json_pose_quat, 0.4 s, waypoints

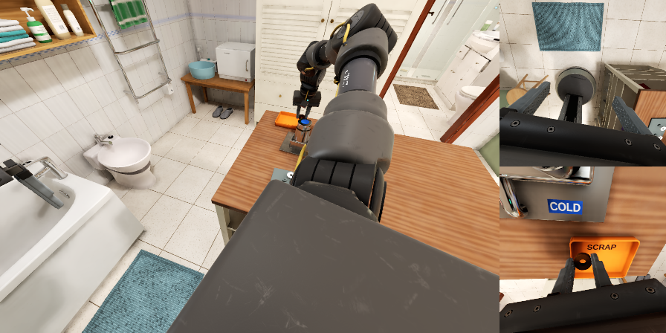R 285 -868 80, 7 -20 -98, 92 40 -1, 29. L 457 10 285, 0 0 -100, 0 -100 0, 110. Base. Head -59 46. Camera 92 -69 544, 36 -60 -72, -86 -52 0
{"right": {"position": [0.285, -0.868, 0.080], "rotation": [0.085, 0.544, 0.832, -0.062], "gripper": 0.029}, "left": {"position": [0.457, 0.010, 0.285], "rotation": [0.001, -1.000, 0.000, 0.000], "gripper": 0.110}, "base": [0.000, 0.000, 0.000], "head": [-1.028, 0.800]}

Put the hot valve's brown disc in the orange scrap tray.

{"right": {"position": [0.311, -0.883, 0.056], "rotation": [0.107, 0.628, 0.768, -0.060], "gripper": 0.000}}
